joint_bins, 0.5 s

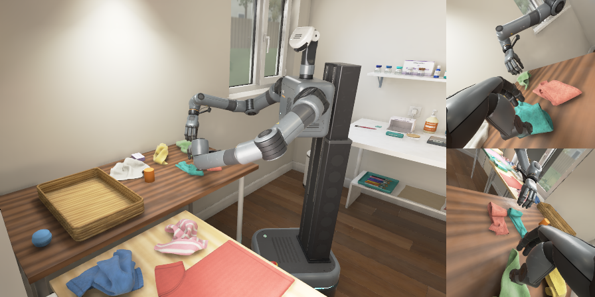R joints 29 49 -16 88 87 -84 -57, 583 -284 841, 0 1 -100, 22 98 1, 40, tips 17 18 124, 26 76 124, 6 75 125, -15 75 121. L joints 51 53 -75 84 -38 31 94, 555 15 820, 8 -37 -93, -21 90 -38, 46, tips 17 -15 124, 26 -77 125, 6 -78 125, -15 -78 121. Torso joints 607. Base. Camera 500 1288 1378, -5 -93 -36, -100 5 2

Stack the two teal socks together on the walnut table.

123 132 132 131 129 129 129 107 128 128 128 128 128 128 128 128 128 128 128 128 122 137 132 134 130 125 127 122 128 128 128 128 128 128 128 128 128 128 128 128 128 128 128 118
